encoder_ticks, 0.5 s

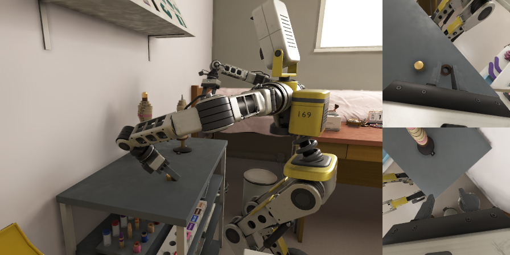R joints 101 40 -81 78 -72 92 -38, 521 -167 239, 6 33 -94, 98 -17 0, 60. L joints 80 92 -100 85 -52 99 -129, 257 445 50, -34 -62 -71, -88 48 0, 24. Torso joints 284. Base. Camera -234 1014 391, 58 -78 -23, -81 -59 0
3198,2502,1125,2941,1229,3093,1618,60,2958,3093,915,3015,1454,3173,578,24,284,0,0,2048

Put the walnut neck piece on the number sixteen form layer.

3202,2501,1122,2939,1232,3093,1617,60,3123,3187,1013,3137,1527,3217,937,21,283,0,0,2048
